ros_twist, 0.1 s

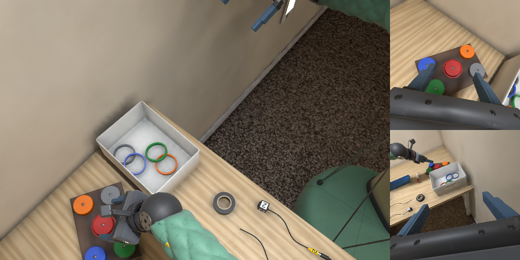R 548 -443 334, 76 31 -57, 37 -93 -1, 110. L 982 -62 126, 61 -29 -74, -46 -89 -3, 79. Camera 836 190 986, -12 -45 -88, -97 25 0

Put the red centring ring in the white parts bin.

right_twist: {linear: {x: 0.001, y: 0.001, z: 0.000}, angular: {x: 0.00, y: 0.00, z: 0.00}}
right_gripper: {position: 0.110}
left_twist: {linear: {x: 0.073, y: -0.037, z: -0.116}, angular: {x: 0.00, y: 0.04, z: 0.17}}
left_gripper: {position: 0.079}
